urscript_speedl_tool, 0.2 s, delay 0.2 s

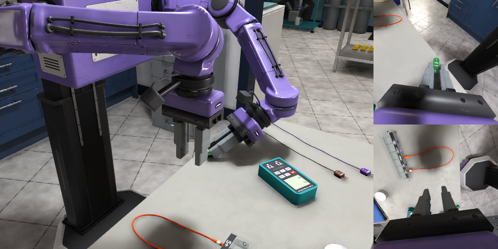R 10 324 493, 0 100 -2, -83 1 56, 30. L 70 445 695, -80 56 -22, -27 0 96, 15. Camera 1267, 0 47 88, 100 0 0

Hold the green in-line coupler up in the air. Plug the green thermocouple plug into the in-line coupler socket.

speedl(in_tool([0.000, 0.000, 0.000, 0.00, 0.00, 0.00]), a=5) # right
rq_move(174) # right
speedl(in_tool([-0.001, 0.000, 0.001, 0.00, -0.04, 0.01]), a=5) # left
rq_move(169) # left
